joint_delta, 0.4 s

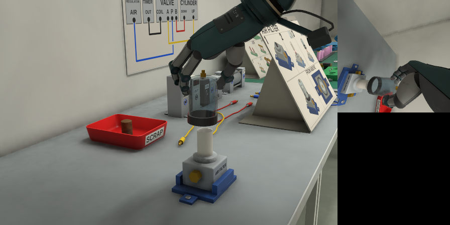R joints -24 85 136 -91 -49, 334 103 186, 51 -27 -81, 48 88 1, 45, tips 15 16 124, 21 77 125, 4 76 125. Torso joints 980. Camera -24 538 297, 69 -68 -27, -71 -70 -3

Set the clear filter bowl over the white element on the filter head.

R506513491496495485t501511499i500492499m500495499
